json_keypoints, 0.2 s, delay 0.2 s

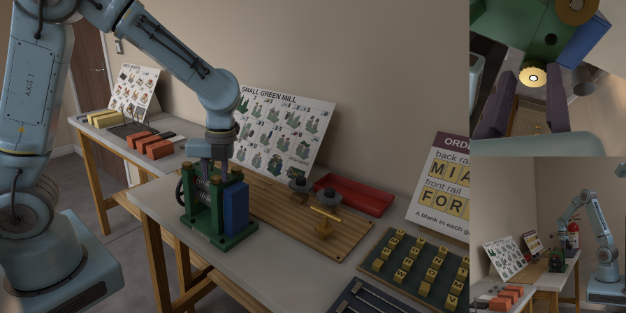R 412 -212 1033, 0 1 -100, 64 -77 0, 32. Base. Camera 0 -670 1369, 64 64 -42, 71 -71 -1
{"arm": {"points": [411.1, -212.8, 1152.8, 394.9, -191.9, 1032.9, 428.4, -232.2, 1032.8]}, "base": [0.0, 0.0, 0.000]}

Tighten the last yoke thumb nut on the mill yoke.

{"arm": {"points": [416.8, -201.2, 1152.9, 391.3, -200.0, 1032.8, 443.8, -200.0, 1033.1]}, "base": [0.1, 0.1, 0.000]}
